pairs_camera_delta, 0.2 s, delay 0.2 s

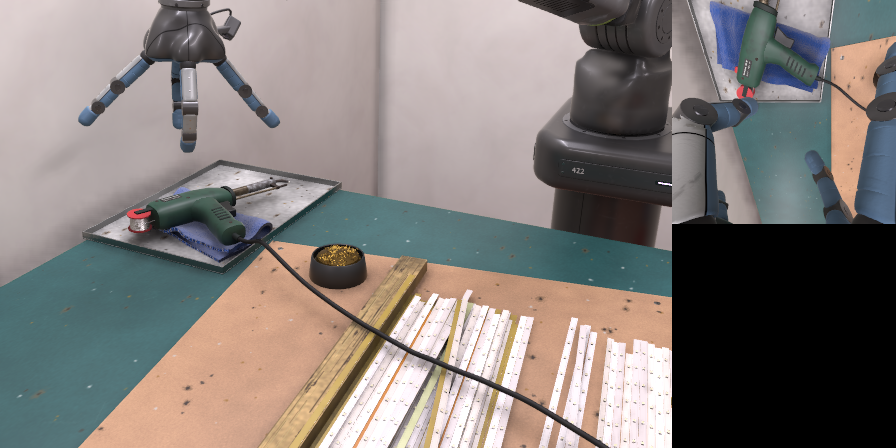R -190 -118 1003, -8 92 38, 27 39 -88, 76, tips 0 -46 146, 112 0 131, 0 46 146, -115 0 129. Camera 472, -1 -91 -41

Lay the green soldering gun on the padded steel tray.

done
